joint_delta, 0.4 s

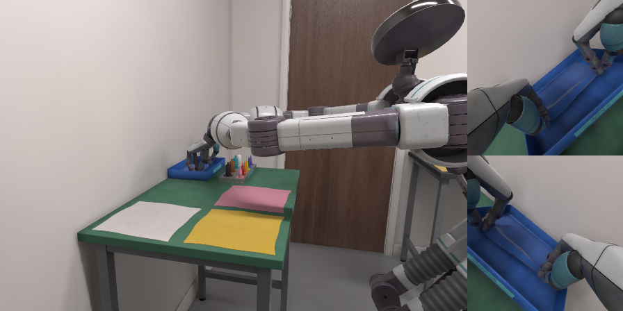R joints 108 52 -78 70 76 -50 10, 947 -426 33, 3 1 -100, 98 18 3, 0, tips 17 56 151, 32 59 154, 6 71 155. L joints 114 -1 -88 58 -129 64 -124, 939 -225 33, 3 0 -100, -98 17 -3, 0, tips 18 -53 153, 28 -64 155, 6 -67 154. Torso joints 373. Base. Camera 428 1098 413, 24 -95 -21, -97 -25 0

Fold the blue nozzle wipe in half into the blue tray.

R500500500500500500500521t505480502i498518501m500508500 L500500500500500500500520t503516501i502487501m500489501 B500500500
